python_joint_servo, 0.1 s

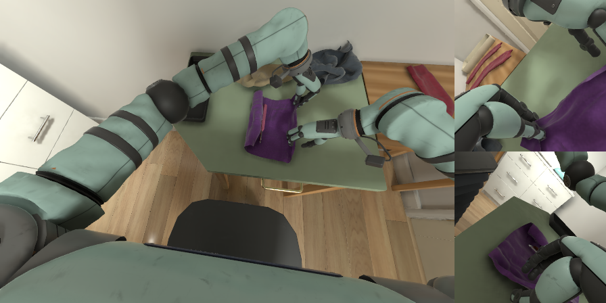R joints 37 69 -25 131 111 -72 -7, 397 -157 797, 1 10 -100, 12 99 10, 23, tips 13 22 104, 18 57 105, 4 57 105. L joints 86 9 -46 66 102 -89 -6, 528 -153 813, 0 3 -100, 9 100 3, 0, tips 14 -35 106, 19 -45 106, 3 -39 105. Torso joints 131. Base. Camera 206 8 1207, 33 8 -94, 13 -99 -4
right.servo_j([0.654, 1.196, -0.439, 2.290, 1.931, -1.258, -0.128])
right.gripper.move(0.023)
right.move_thumb(0.013, 0.022, 0.104)
right.move_index(0.018, 0.057, 0.105)
right.move_middle(0.004, 0.057, 0.105)
left.servo_j([1.494, 0.163, -0.809, 1.156, 1.773, -1.552, -0.113])
left.gripper.move(0.000)
left.move_thumb(0.014, -0.035, 0.106)
left.move_index(0.019, -0.045, 0.106)
left.move_middle(0.003, -0.039, 0.105)
torso.move(0.131)
base.move(0.000, 0.000, 0.000)

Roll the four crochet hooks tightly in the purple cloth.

right.servo_j([0.576, 1.160, -0.377, 2.260, 1.992, -1.225, -0.274])
right.move_thumb(0.013, 0.021, 0.104)
left.servo_j([1.504, 0.176, -0.806, 1.178, 1.785, -1.567, -0.092])
left.move_thumb(0.014, -0.053, 0.100)
left.move_index(0.017, -0.034, 0.103)
left.move_middle(0.004, -0.036, 0.103)
torso.move(0.128)
